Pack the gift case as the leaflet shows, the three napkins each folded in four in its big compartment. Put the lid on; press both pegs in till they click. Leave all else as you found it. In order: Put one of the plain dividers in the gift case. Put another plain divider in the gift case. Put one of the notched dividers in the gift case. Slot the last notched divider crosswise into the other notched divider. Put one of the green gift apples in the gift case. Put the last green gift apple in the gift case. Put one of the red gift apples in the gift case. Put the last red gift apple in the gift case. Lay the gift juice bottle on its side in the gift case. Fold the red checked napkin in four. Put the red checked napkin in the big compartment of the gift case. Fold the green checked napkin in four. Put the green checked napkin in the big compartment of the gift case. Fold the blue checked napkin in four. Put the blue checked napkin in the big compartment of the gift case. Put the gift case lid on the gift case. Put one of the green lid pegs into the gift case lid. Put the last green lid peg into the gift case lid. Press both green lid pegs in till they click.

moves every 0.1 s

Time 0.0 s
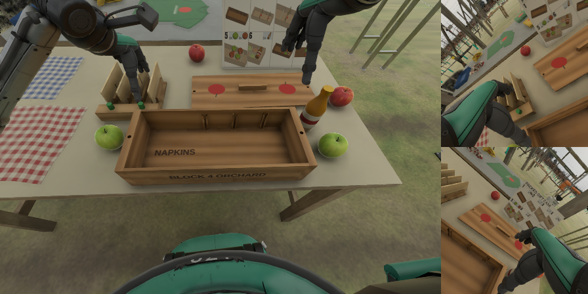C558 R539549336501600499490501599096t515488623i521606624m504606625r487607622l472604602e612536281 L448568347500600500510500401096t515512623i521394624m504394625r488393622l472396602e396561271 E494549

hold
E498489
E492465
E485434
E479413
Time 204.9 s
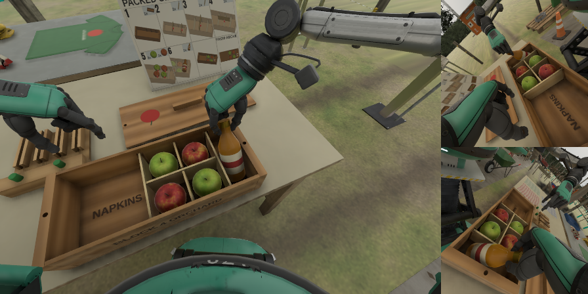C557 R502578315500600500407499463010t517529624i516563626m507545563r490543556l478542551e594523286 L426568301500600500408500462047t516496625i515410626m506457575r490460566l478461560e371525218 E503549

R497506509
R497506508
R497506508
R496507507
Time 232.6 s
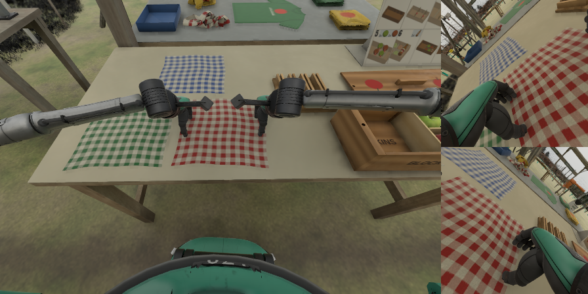C556 R531607343500600500504500600062t515509625i521585626m504586625r488586622l472588610e603534280 L470607346500600500496500400062t515492624i521415625m504415625r488413622l473412609e393551282 E503549

R500502500 L500502500
L500501500
hold
hold
R500500500 L500500499
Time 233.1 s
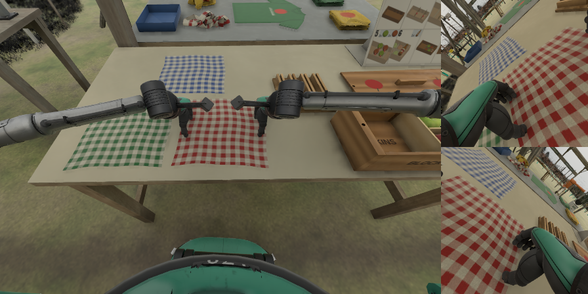C556 R531608343500600500504500600062t515509625i521585626m504586625r488586622l472588610e603534280 L470608347500600500496500400062t515492624i521415625m504415625r488413622l473412609e393551282 E503549

R500502500 L500502499
R500503500 L500503500
R500504499 L500504500
R500503500 L500503500
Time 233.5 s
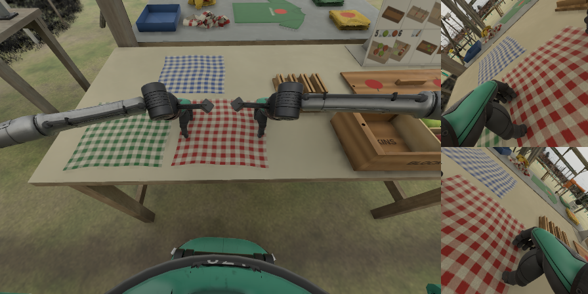C556 R531609343500600500504500600062t515509625i521585626m504586625r488586622l472588610e603535281 L470609347500600501496501400062t515492624i521415625m504415625r488413622l473412609e393551282 E503549

R500503500 L500503499
R500503500 L500504499
R500504500
R500504500 Lm500499501
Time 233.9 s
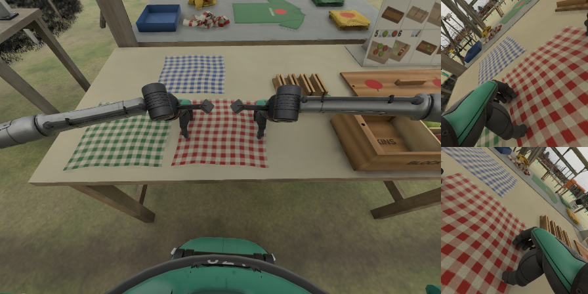C556 R531610343500600500504500600062t515509625i521585626m504586625r488586622l472588610e602536281 L470609347500600501496501400062t515492624i521415625m504415625r488413622l473412609e393552282 E503549

R500503501
R501504500
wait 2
Rt500499500
Lt500501500
Rt500502500i500499500m500498500r500498500 Lt501500500i500501500r500503500l500503500
Rt500506500i500498500r500494500l500494500 Lt501490500i500505500m500502500r500507500l500507500
R500503500t501518498i500492499m500495499 Lt501480498i500510499m500505499
